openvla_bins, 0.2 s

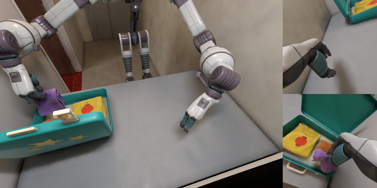R -485 7 626, -8 43 90, 24 88 -40, 1, tips 21 43 154, 30 64 155, 5 64 154. L 237 133 644, -1 64 77, 68 -56 48, 63, tips 21 -16 153, 30 -99 155, 5 -99 154. Base. Camera 690, 2 -65 -76

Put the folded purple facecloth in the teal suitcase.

126 138 142 134 127 129 0 128 128 128 128 128 128 128 128 128 128 128 128 128 128 128 134 128 128 128 128 128 128 128 128 128 128 128 128
